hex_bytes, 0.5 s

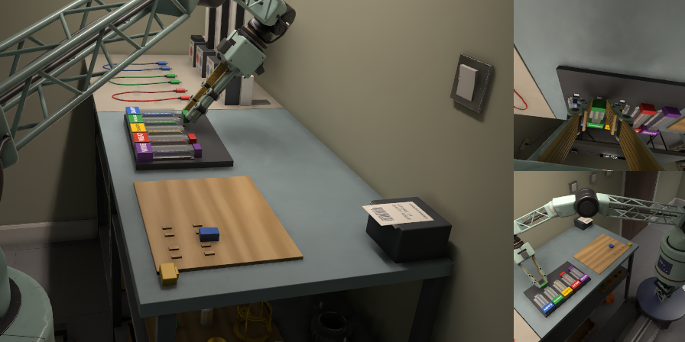R -130 511 1495, -59 79 -17, 28 0 -96, 35. Base. Camera 1438, 4 41 91, 100 -9 0

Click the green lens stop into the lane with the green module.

7F080986D800800800FFF800800800
